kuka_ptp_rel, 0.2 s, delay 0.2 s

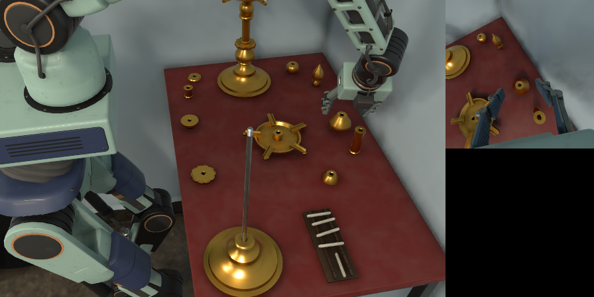R joints 16 59 15 88 30 35 -109, 611 79 802, 12 48 -87, 97 -25 0, 80. Torso joints 374. Base. Camera 193 -650 1466, 12 69 -71, 99 -17 0

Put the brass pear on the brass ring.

PTP_REL {A1 -0.96, A2 1.70, A3 0.18, A4 -0.97, A5 0.06, A6 -1.09, A7 0.31}
